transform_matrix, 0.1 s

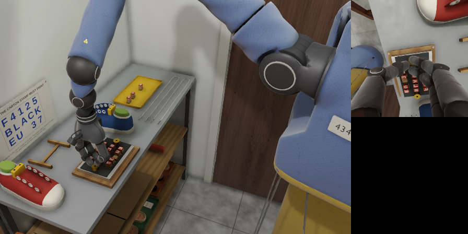R 410 -706 905, 0 0 -100, 6 -100 0, 0, tips 0 -11 174, 15 8 176, -15 8 176. Base. Camera 856 -39 1670, -64 -47 -60, -61 80 2
matrix: 0.998 0.063 -0.002 0.410 0.063 -0.998 -0.002 -0.706 -0.002 0.002 -1.000 0.905; gripper: 0.000; thumb: 0.000 -0.011 0.174; index: 0.015 0.008 0.176; middle: -0.015 0.008 0.176
base: 0.000 0.000 0.000

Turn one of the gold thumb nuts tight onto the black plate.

matrix: 0.992 0.124 -0.002 0.410 0.124 -0.992 -0.001 -0.707 -0.003 0.001 -1.000 0.902; gripper: 0.006; thumb: 0.000 -0.015 0.176; index: 0.015 0.013 0.178; middle: -0.015 0.013 0.178
